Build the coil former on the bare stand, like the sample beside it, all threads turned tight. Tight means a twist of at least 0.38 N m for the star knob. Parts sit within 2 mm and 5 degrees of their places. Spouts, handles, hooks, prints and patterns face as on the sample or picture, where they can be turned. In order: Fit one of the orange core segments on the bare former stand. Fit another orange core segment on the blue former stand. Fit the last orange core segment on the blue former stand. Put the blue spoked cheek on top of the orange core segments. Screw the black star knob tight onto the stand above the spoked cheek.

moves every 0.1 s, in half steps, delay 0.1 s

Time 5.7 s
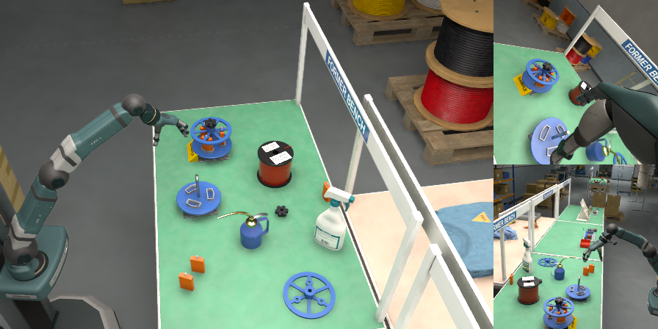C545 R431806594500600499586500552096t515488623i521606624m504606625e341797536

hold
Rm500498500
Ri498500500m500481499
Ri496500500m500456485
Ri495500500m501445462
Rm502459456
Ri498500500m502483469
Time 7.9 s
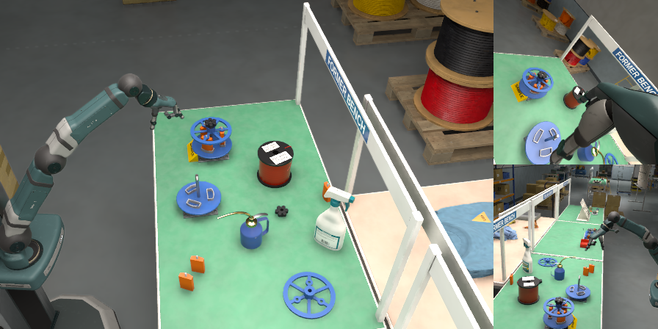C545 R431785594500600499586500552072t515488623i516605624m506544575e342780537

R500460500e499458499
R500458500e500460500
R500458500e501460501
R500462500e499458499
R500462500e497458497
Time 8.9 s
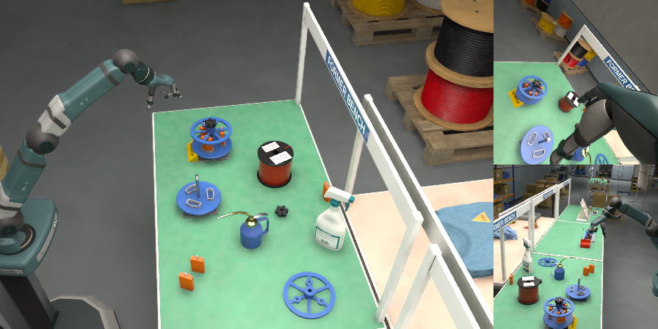C545 R431762594500600499586500552072t515488623i516605624m506544575e342757537

R500462500e494456497
R500472500e490450493
R499482499e491466494
Re499488499
hold
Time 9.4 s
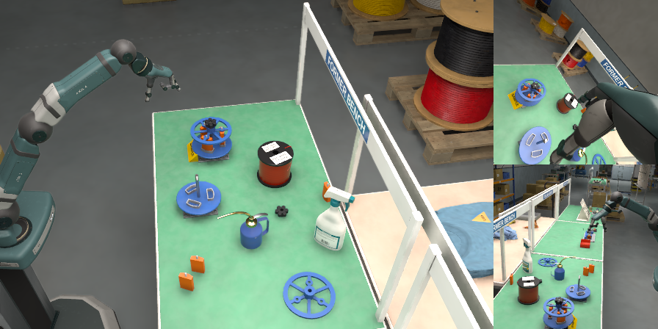C545 R431755594500600499586500552072t515488623i516605624m506544575e341745536

hold
R500498500
hold
R500498500
R500494500e500494500
R499484499e499482499
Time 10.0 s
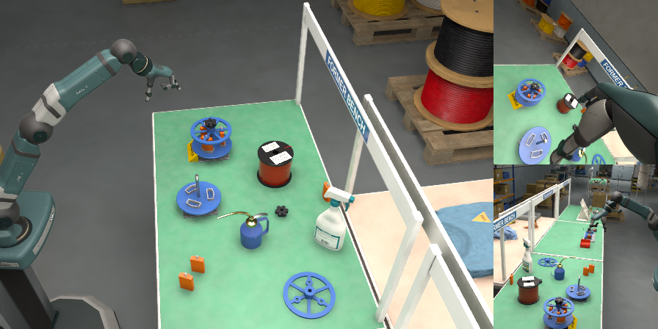C545 R431755594500600499586500552072t515488623i516605624m506544575e341746536

R499472499e499472499
R500464500e500464500
R500456500e504462501
R500448500e511468506
R500452500e507468504
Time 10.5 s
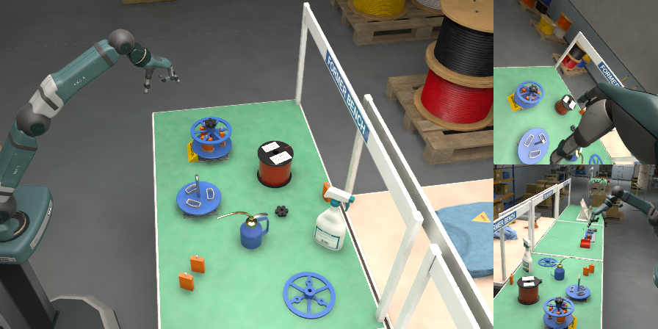C545 R431745594500600499586500552072t515488623i516605624m506544575e341738536

R501460499e501462501
R501460499e500460500
R500458500e500460500
R500460500e499458499
R500460500e499458499
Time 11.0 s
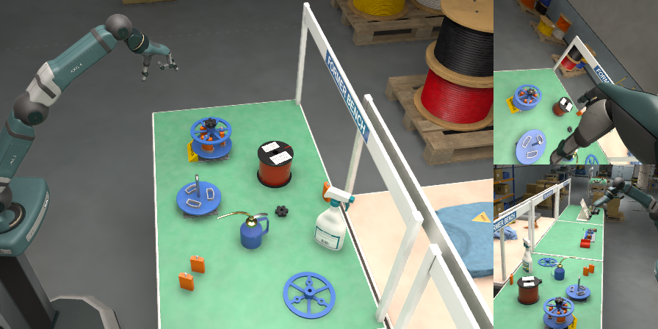C545 R431733594500600499586500552072t515488623i516605624m506544575e343728537

R500458500e500460500
R500458500e500460500
R500460500e499458499
R499458499e500458500
R499458499e500460500
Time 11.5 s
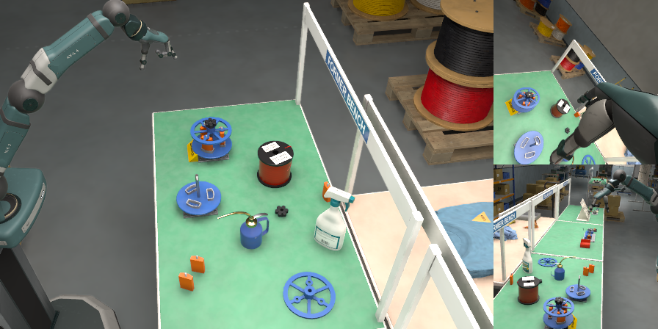C545 R431722594500600499586500552072t515488623i516605624m506544575e342716537

R500460500e500460500
R500460500e500460500
R500460500e500460500
R500462500e499458499
R501462499e499458499
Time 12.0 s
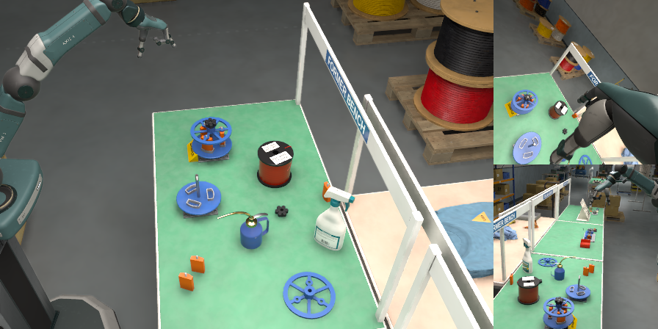C545 R431711594500600499586500552072t515488623i516605624m506544575e342705537

R500464500e494454497
R500474500e490454493
R499486499e493472496
Re499492499
hold
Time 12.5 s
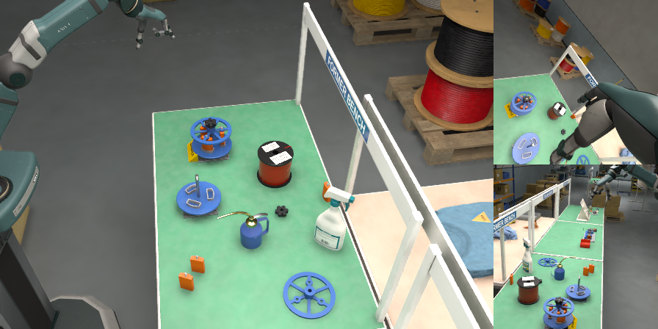C545 R431704594500600499586500552072t515488623i516605624m506544575e341694536

hold
R500498500
hold
B500500497
B500500488
B500500472
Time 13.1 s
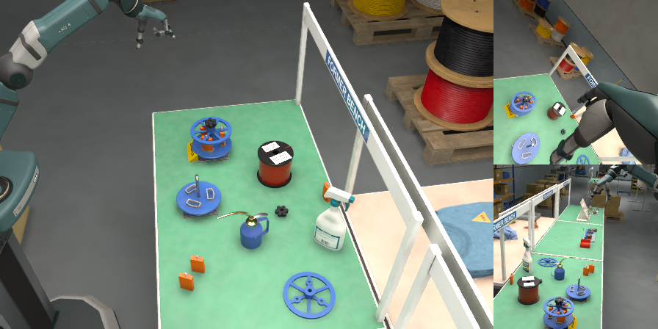C545 R431704593500600499586500551072t515488623i516605624m506544575e341695536

R501500496 B500500456
R503500494 B500500443
R501498496 B500500436
B500500433
B500500434
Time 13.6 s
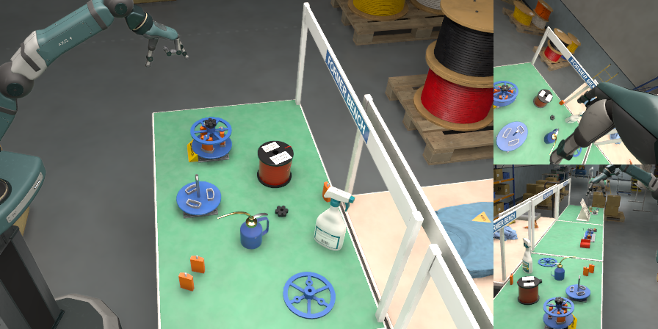C545 R445704562500600499594500533072t515488623i516605624m506544575e344695526

B500500440
B500500449
B500500462
R499500501 B500500478
B502500495
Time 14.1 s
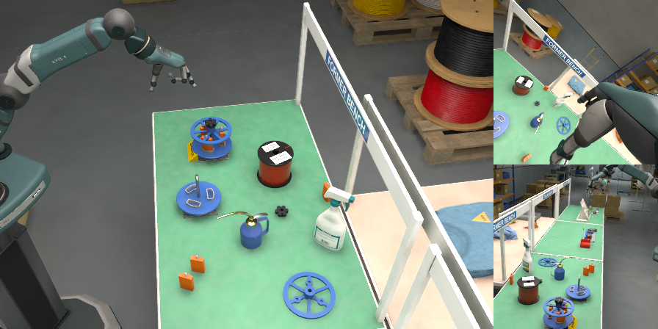C545 R451704530500600499599500514072t515488623i516605624m506544575e346695513

R499498504 B509500511
R501500501 B519500527
R507502499 B531501541
R507504499 B541502552
R504502501 B548503561
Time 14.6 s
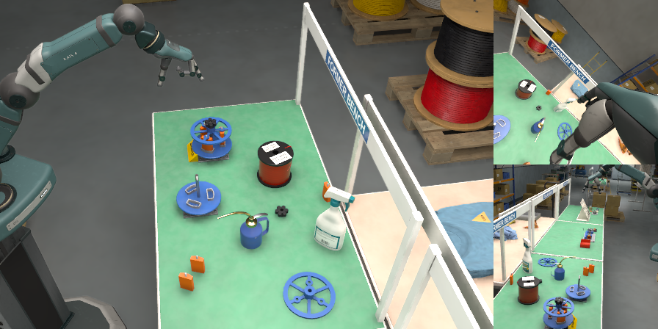C545 R458703541500600499597500523072t515488623i516605624m506544575e353695513

B553503566
B556504569
B557504571
R501502501 B554504568
B549503561
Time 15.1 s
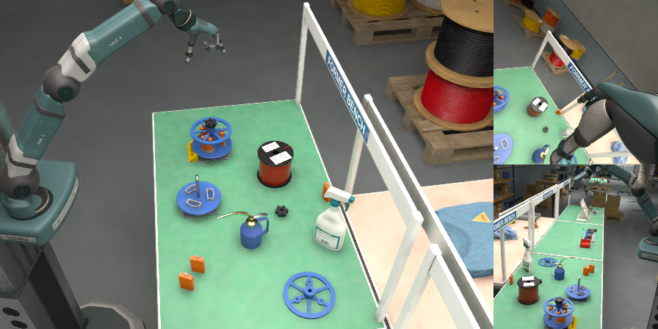C545 R473704576500600499588500548072t515488623i516605624m506544575e378695522

B542502552
B534502541
R497498497 B524501529
B512501514
R496496496
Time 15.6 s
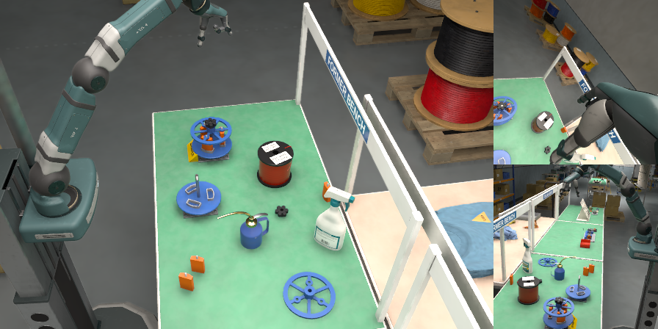C545 R478704600500600499579500561072t515488623i516605624m506544575e395694531

hold
hold
hold
hold
hold
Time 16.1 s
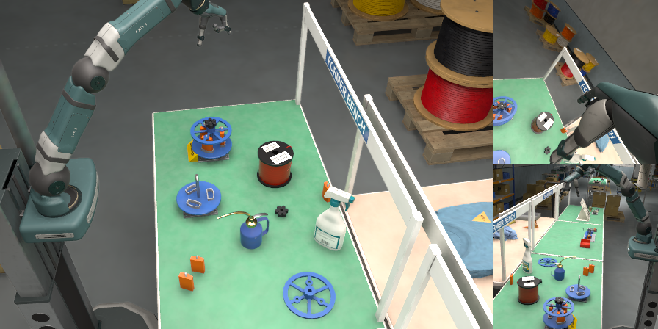C545 R478704599500600499579500562072t515488623i516605624m506544575e395694531

R499498499
hold
hold
R499496490t500507502i500494502 B500500500
R494498477500502500500t500512501i500489501
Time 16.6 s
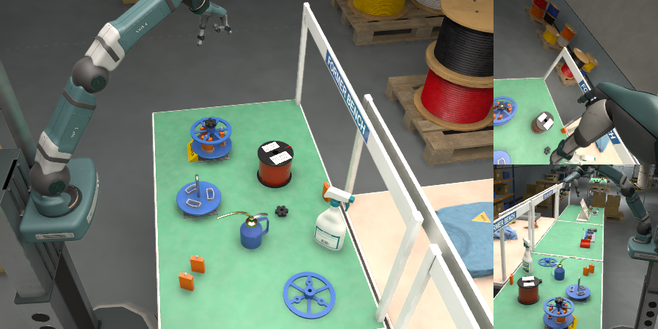C545 R478704599500600499579500562070t515489623i516604624m506544575e395694531

R490524459500506500500i500488501
R487560442501508501500t500511500i500489500
R484584431500510500500t500511500i500490500
R482596427501512499500t500509501i500491501m500500499
R484602425501512501500t500503500i500497500
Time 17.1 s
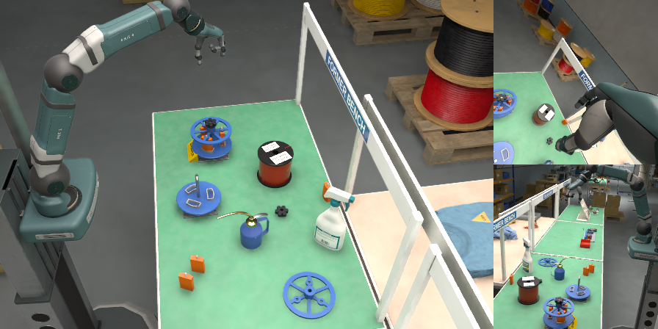C545 R474720584501600501584499555042t515507625i516585626m506544575e378683516

R482604424500512503500t500509500i500491500
R484604422500514503500t501523497i501478497m500500497
R484604422501514501500t500503500i500496500m500499500
R484602422500514500500t499492500i499509500m500500501
R484602422500514500500
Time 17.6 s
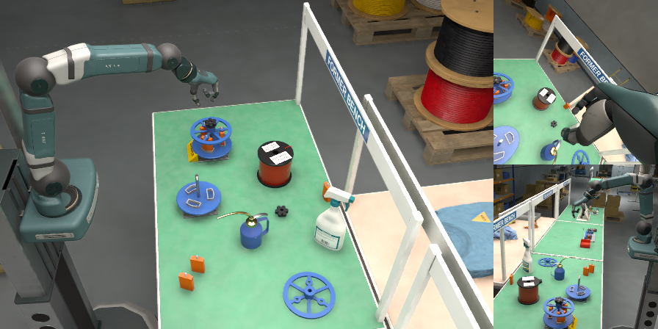C545 R469749563500600502590499543029t515516625i516577626m506543573e367680507

R484602422500516503500t500493500
R484602422500518503500i500503500
R484602422501518501500
R485602421500518500500
R485600421500518500500
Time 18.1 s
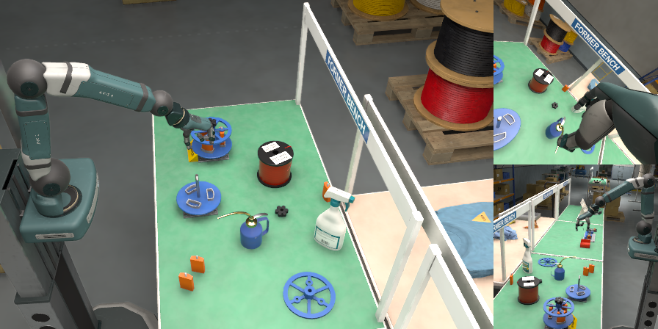C545 R464777543499600503596500528040t515509625i515585626m506544574e366680505

R484600422501520501500
R484602422501520501500
R485602421500520500500
R485600421500520500500
R484602420500522500500
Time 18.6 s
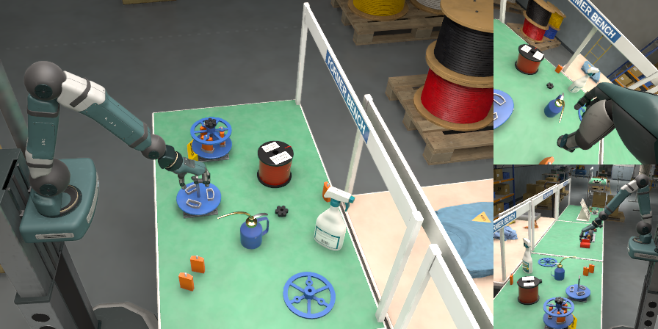C545 R459805523499600505600500509040t515509625i515585626m506544574e379682505

R484602420501522499500
R482602421501522499500
R482602421500524500500
R484600420500524500500
R482600421500524500500
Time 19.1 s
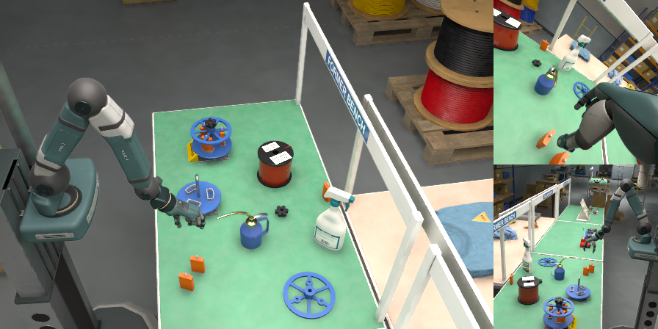C545 R455830505501600507599500490040t515509625i515585626m506544574e400691502

R484600422500524500500
R485596429500520500500
R487588439500518500500
R490570456499512499500
R493552473499508499500
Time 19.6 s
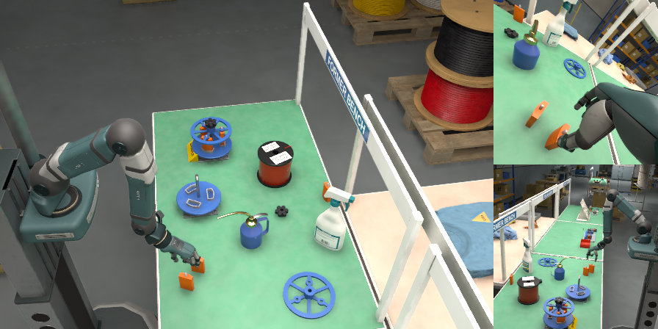C545 R451856487502600507596501470040t515509625i515585626m506544574e424714489

R496534484
R499518493
R500508497
hold
hold
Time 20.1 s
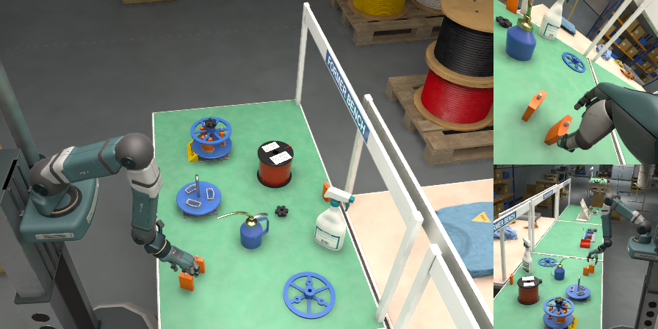C545 R450863484502600507595500468040t515509625i515585626m506544574e429723485

hold
R499516499
R499532499t500505500i500496500
R499534499
R499530499i500496500
R500518500t500503500i500495500
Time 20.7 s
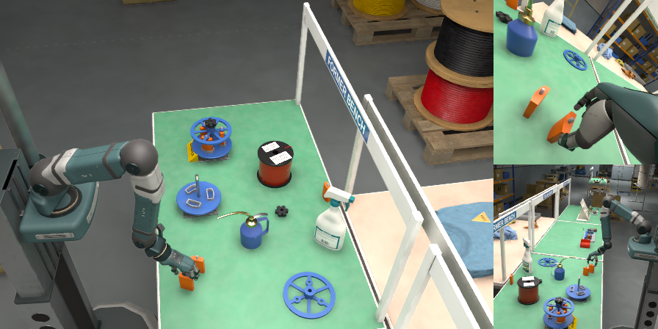C545 R450869484502600506595500468035t515513625i515581626m506544574e432730483

Rt500503500i500495500
Rt500503500i500495500
Rt500504500i500494500
Rt500500499i500498500
R500502500499498501500t500502499i500497499m500500499
Rm500500498
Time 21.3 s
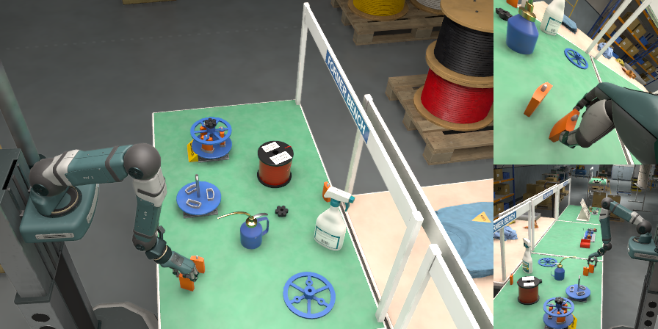C545 R450870484502600506595500468030t515515624i515576626m506544574e433731484

Rt500504500i500497499m500500497
Ri500497500
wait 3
R500498500t501505500i501495500m500500499
R500496500t501509499i501491499m500500497
R500486500t501510499
